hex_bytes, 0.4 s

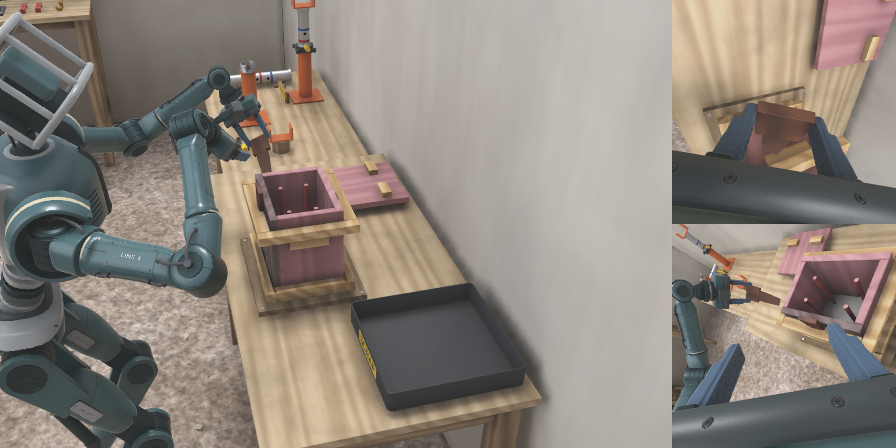R -240 756 1455, 24 58 78, 71 44 -55, 85. L -232 972 1899, 47 88 -8, 88 -47 2, 53. Base. Camera 1241, 0 56 83, 100 0 0

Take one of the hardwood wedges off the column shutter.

7376ADAE447C87B8CA3A392D4879DE8CE6CF4A39C0800800800
